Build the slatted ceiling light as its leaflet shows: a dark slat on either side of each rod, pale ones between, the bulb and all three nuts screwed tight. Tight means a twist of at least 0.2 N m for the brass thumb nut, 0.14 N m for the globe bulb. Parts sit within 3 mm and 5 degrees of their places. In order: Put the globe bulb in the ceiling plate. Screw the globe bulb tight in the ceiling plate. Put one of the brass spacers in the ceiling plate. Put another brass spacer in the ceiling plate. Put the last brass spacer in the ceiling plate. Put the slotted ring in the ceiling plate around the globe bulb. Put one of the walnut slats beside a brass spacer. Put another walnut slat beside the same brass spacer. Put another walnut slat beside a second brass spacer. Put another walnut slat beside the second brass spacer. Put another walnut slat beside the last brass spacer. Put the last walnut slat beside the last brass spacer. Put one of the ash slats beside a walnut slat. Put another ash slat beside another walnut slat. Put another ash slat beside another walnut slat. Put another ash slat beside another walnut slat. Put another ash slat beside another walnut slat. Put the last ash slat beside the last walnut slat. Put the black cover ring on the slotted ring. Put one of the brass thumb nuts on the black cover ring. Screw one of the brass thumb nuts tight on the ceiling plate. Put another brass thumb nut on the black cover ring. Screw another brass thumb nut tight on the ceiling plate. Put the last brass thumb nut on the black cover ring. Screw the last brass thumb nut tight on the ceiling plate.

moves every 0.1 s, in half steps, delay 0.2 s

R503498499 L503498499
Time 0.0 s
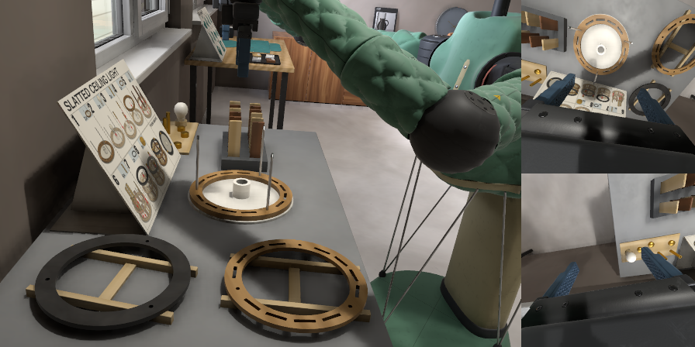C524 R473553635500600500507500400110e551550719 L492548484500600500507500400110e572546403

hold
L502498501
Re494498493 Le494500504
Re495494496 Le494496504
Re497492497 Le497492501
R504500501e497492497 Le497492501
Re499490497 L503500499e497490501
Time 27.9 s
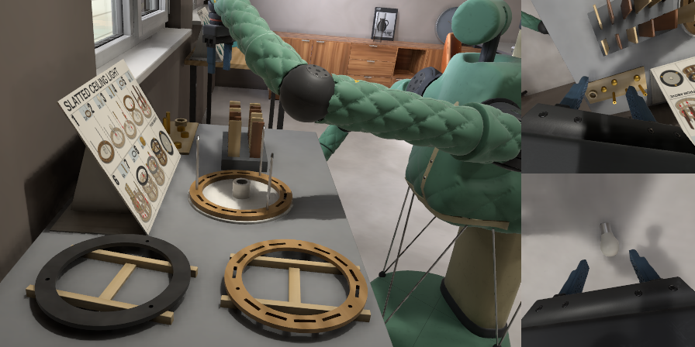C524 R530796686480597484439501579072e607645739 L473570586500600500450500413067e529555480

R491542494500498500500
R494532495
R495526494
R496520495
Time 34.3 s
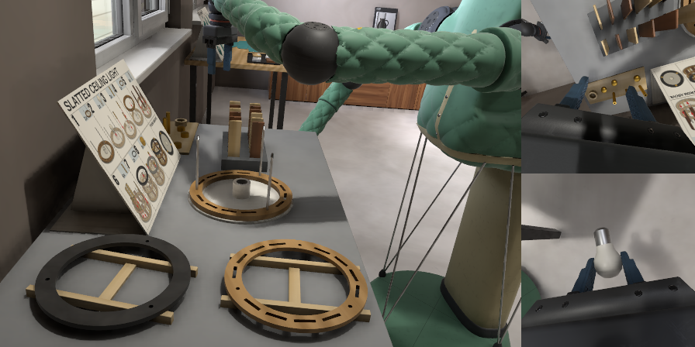C524 R526742684480597484437501578043e606594740 L473571586500600500450500414067e528534473

R502458499e494468492 Le498486511
R502462499e492470489 Le498484511
R500462500e490470490 Le498484511
R502466499e491476491 L503496498e498488511
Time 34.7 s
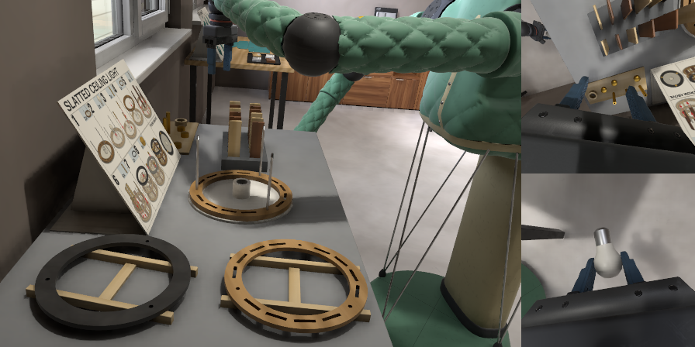C524 R526734684480597484437501578043e606585740 L473571586500600500450500413067e528529472

R502468499e494480495 Le498492514
R502472499e494482495 Le498494514
R503474500e494484495 L502496499e498494514
R502476499e494488492 Le498494514
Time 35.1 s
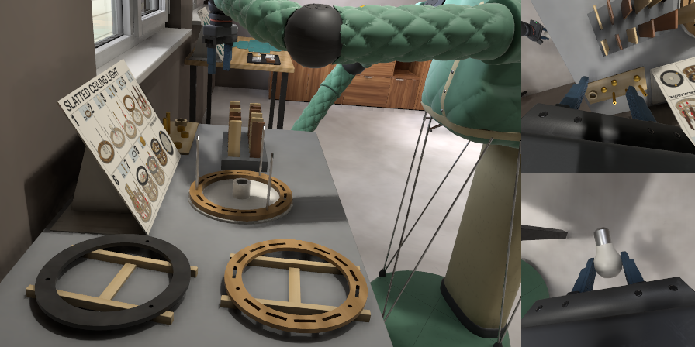C524 R526728684480597484437501578043e606578739 L473571586500600500450500413067e528525472

R502480499e494492492
R502484499e493496493
R502488499e494500495
Re494502495
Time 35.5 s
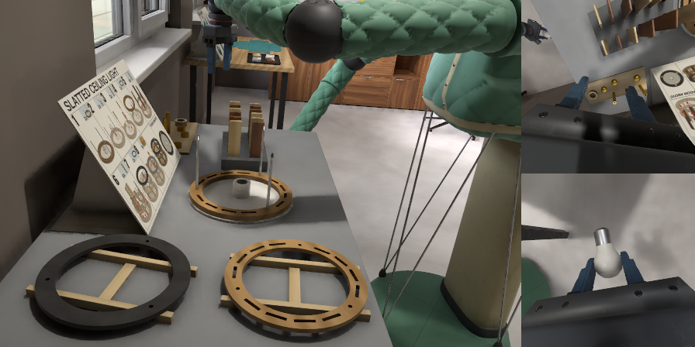C524 R526724684480597484437501578043e606574739 L473571586500600500450500413067e529523472

hold
hold
E501499
E515494
E541485
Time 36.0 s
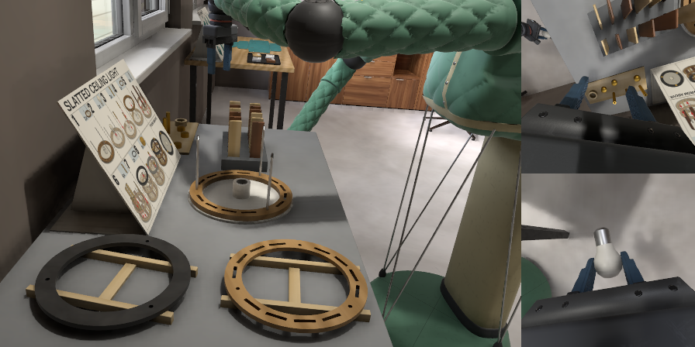C524 R526723684480597484437501578043e606573739 L473571586500600500450500413067e529523472

E576473
E609461
E632452
E641449
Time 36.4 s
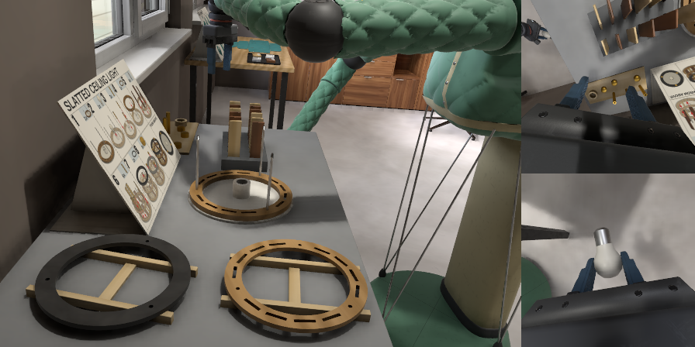C524 R526723684480597484437501578043e606573739 L473571586500600500450500413067e529523472

E634451
E613459
E580471
hold
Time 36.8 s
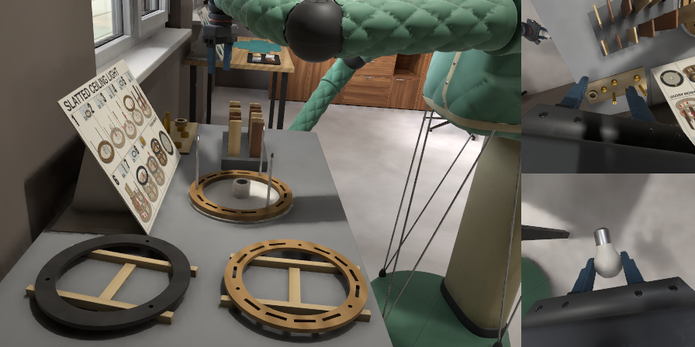C524 R526723684480597484437501578043e606573739 L473571586500600500450500413067e529523472

hold
hold
hold
hold
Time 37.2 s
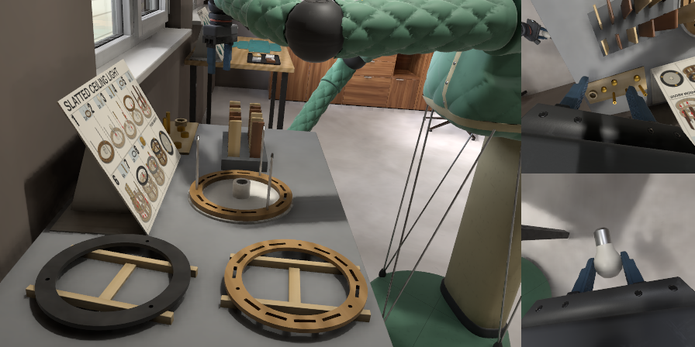C524 R526723684480597484437501578043e606573739 L473571586500600500450500413067e529523472

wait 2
R493478495496508499500
R481458493489518496500
R472440490483526494500
R469430486481530493500
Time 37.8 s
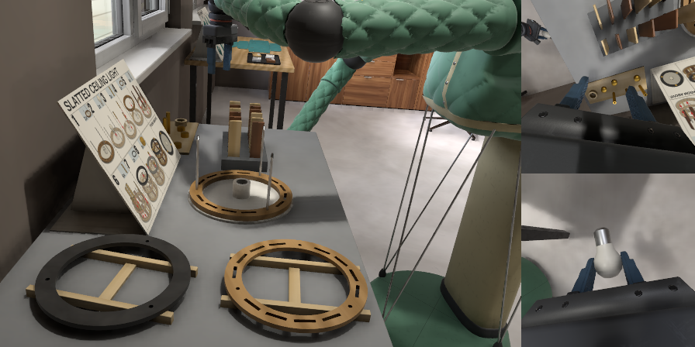C524 R525721684480597483439502579043e606573740 L473571586500600500450500413067e529523472

R465426485480532491500
R462424486478532490500
R464426487479532488500
R464424489479532488500
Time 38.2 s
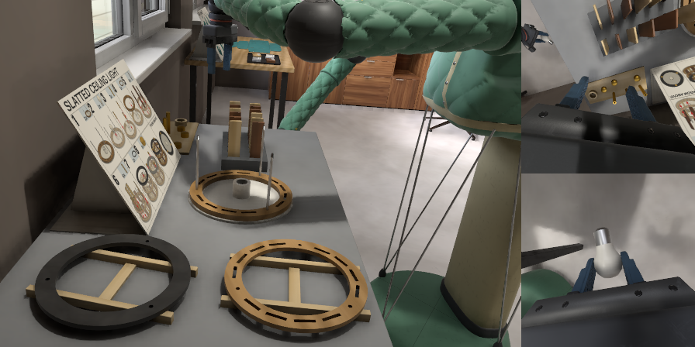C524 R519708682481595475457515589043e606567743 L473571586500600500450500413067e529523472

R464424487479532488500e490480505
R465426485480530486500
R464424487478530484500
R466426488480528484500
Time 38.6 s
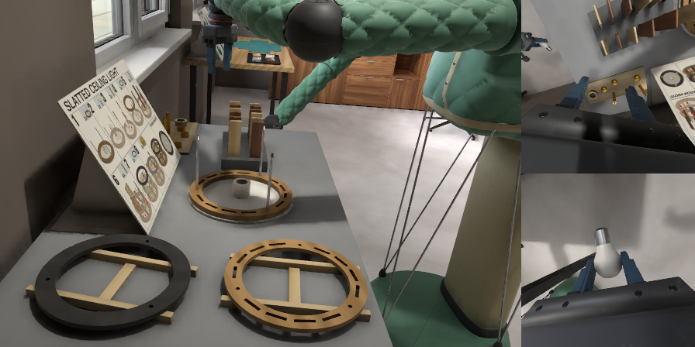C524 R511694679482592465480532593043e606561745 L473571586500600500450500413067e529523472

R466426488480530484500
R467426486480530484500
R462422486479530482500
R464424487479528482500
